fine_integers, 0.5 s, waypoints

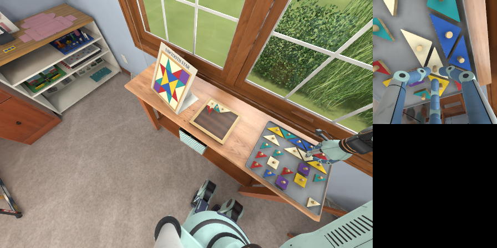R 528 -183 53, -1 -1 -100, 59 -81 0, 21, tips 0 -18 146, 16 9 146, -16 10 147. Base. Camera 32 248 689, 35 27 -90, 60 -80 0
52789,-18271,5256,29826,9737,-165,2083,0,-1836,14636,1570,904,14614,-1614,959,14655,0,0,0

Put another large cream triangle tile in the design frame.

52724,-18199,4149,29816,9729,-161,2101,0,-1796,14641,1560,890,14614,-1666,948,14661,4,1,0
